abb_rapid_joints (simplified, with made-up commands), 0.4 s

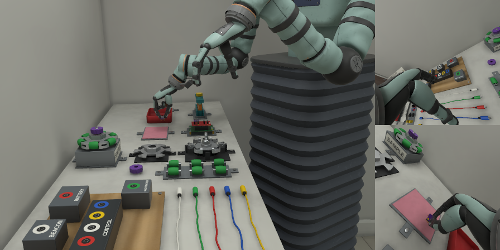R joints -2 20 -14 104 15 -84 75, 398 -297 61, 0 0 -100, 87 -50 0, 0, tips 13 31 104, 13 50 104, 6 37 54. L joints 31 11 -1 105 48 -120 52, 521 213 280, 0 0 -100, -100 0 0, 81, tips 13 10 103, 18 -89 104, 3 -90 105. Torso joints 400. Base. Camera 955 832 409, -48 -83 -29, -86 51 -3
T_ROB_R: MoveAbsJ [-1.8,19.5,-13.9,103.8,15.2,-84.1,74.6], v10, fine, tool0;
T_ROB_R: g_MoveTo 0.0;
T_ROB_R: Set_thumb [12.8,30.8,103.7];
T_ROB_R: Set_index [13.4,49.6,104.4];
T_ROB_R: Set_middle [5.8,37.1,53.7];
T_ROB_L: MoveAbsJ [31.2,11.0,-0.6,104.8,48.3,-120.2,52.4], v10, fine, tool0;
T_ROB_L: g_MoveTo 80.6;
T_ROB_L: Set_thumb [12.7,10.3,103.3];
T_ROB_L: Set_index [17.8,-89.0,104.3];
T_ROB_L: Set_middle [3.5,-89.5,105.3];
Set_torso [400.1];
Set_base [0.0,0.0,0.0];

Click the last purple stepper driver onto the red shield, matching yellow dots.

T_ROB_R: MoveAbsJ [-12.8,13.9,-20.4,120.1,8.6,-94.4,79.5], v300, fine, tool0;
T_ROB_R: Set_thumb [13.5,36.5,101.9];
T_ROB_R: Set_index [14.3,43.7,102.4];
T_ROB_R: Set_middle [5.8,37.6,53.2];
Set_base [-0.1,0.0,0.0];
